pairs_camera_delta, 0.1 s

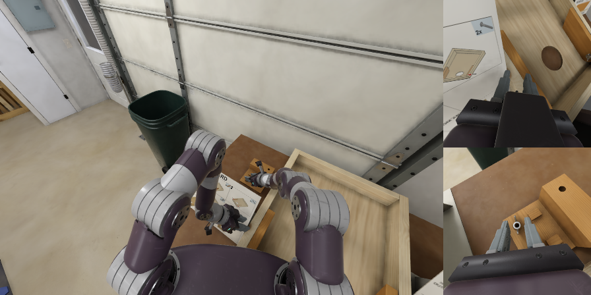R 172 180 1010, -36 7 93, 86 -38 35, 32. L 97 328 710, 72 48 50, 18 57 -81, 31. Base. Camera 926, 0 -69 -73

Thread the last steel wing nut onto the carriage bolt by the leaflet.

R: position x=-8 y=+8 z=+19 rotation rx=+0.4 ry=+2.4 rz=+2.6 | L: position x=+0 y=+0 z=+0 | base forward=+0 left=+0 turn_left=+0.0
